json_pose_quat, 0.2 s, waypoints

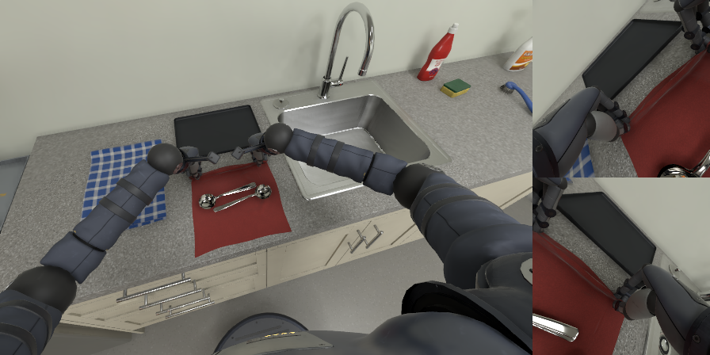R 613 -111 15, 1 1 -100, 98 18 1, 0, tips 15 38 125, 21 53 126, 4 51 126, -12 48 122, -28 50 110. L 609 85 15, 1 0 -100, -99 16 -1, 0, tips 15 -38 125, 21 -50 125, 4 -48 126, -13 -48 122, -28 -50 110. Base. Head -14 54. Camera 118 -17 616, 57 -14 -81, -24 -97 0
{"right": {"position": [0.613, -0.111, 0.015], "rotation": [0.003, 0.638, 0.770, 0.006], "gripper": 0.000, "thumb": [0.015, 0.038, 0.125], "index": [0.021, 0.053, 0.126], "middle": [0.004, 0.051, 0.126], "ring": [-0.012, 0.048, 0.122], "little": [-0.028, 0.050, 0.110]}, "left": {"position": [0.609, 0.085, 0.015], "rotation": [0.001, -0.647, 0.763, -0.004], "gripper": 0.000, "thumb": [0.015, -0.038, 0.125], "index": [0.021, -0.050, 0.125], "middle": [0.004, -0.048, 0.126], "ring": [-0.013, -0.048, 0.122], "little": [-0.028, -0.050, 0.110]}, "base": [0.000, 0.000, 0.000], "head": [-0.243, 0.944]}

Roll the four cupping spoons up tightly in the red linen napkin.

{"right": {"position": [0.612, -0.114, 0.009], "rotation": [0.000, 0.637, 0.771, -0.002], "thumb": [0.015, 0.043, 0.125], "index": [0.021, 0.047, 0.125], "middle": [0.004, 0.047, 0.126], "ring": [-0.012, 0.047, 0.122], "little": [-0.028, 0.049, 0.109]}, "left": {"position": [0.610, 0.087, 0.010], "rotation": [-0.002, -0.648, 0.761, 0.002], "thumb": [0.015, -0.046, 0.125], "index": [0.021, -0.048, 0.125], "middle": [0.004, -0.047, 0.125], "ring": [-0.012, -0.047, 0.122], "little": [-0.028, -0.048, 0.109]}, "head": [-0.242, 0.944]}
